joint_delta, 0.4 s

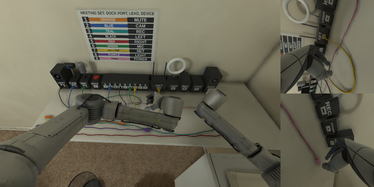R joints 15 42 -28 107 -7 -86 24, 599 -456 43, -2 -64 -77, 100 -3 0, 4, tips 16 36 134, 17 65 135, 7 47 80, -11 43 71. L joints 62 8 -87 91 17 -112 68, 581 -45 47, 12 63 -77, -98 19 0, 8, tips 16 -33 134, 17 -68 136, 7 -47 80, -11 -44 71. Torso joints 884. Base. Head 0 47. Camera 136 -4 632, 68 0 -73, 0 -100 0

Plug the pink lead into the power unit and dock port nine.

R501499499500499499500501t500500500i500500500m500500500r500501500 L498503500503499501500500t500500500i500500500m500500500r500500500 B500500500 E500500
